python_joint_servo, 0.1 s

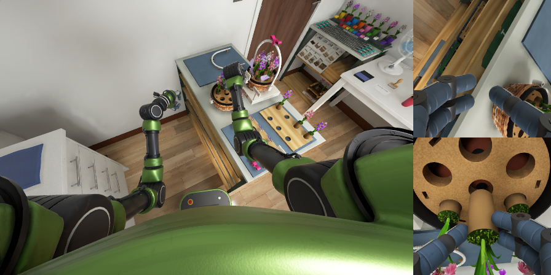R joints -2 32 80 -32 -77 -99, 768 -236 163, 45 15 -88, -31 95 0, 24, tips 0 -21 146, 12 18 146, -12 21 146. L joints -6 7 112 36 -49 141, 652 85 192, 55 -26 -79, 61 -51 60, 13, tips 0 16 145, 12 -14 146, -12 -15 146. Torso joints 658. Base. Camera 97 -8 804, 44 -6 -89, -13 -99 0
right.servo_j([-0.035, 0.565, 1.405, -0.557, -1.345, -1.725])
right.gripper.move(0.024)
right.move_thumb(0.000, -0.021, 0.146)
right.move_index(0.012, 0.018, 0.146)
right.move_middle(-0.012, 0.021, 0.146)
left.servo_j([-0.100, 0.130, 1.951, 0.630, -0.861, 2.461])
left.gripper.move(0.013)
left.move_thumb(0.000, 0.016, 0.145)
left.move_index(0.012, -0.014, 0.146)
left.move_middle(-0.012, -0.015, 0.146)
torso.move(0.658)
base.move(0.000, 0.000, 0.000)

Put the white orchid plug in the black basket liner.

right.servo_j([-0.035, 0.562, 1.398, -0.563, -1.345, -1.727])
right.gripper.move(0.009)
right.move_thumb(0.000, -0.014, 0.143)
right.move_index(0.012, 0.013, 0.145)
right.move_middle(-0.012, 0.013, 0.144)
left.gripper.move(0.014)
left.move_index(0.012, -0.015, 0.146)
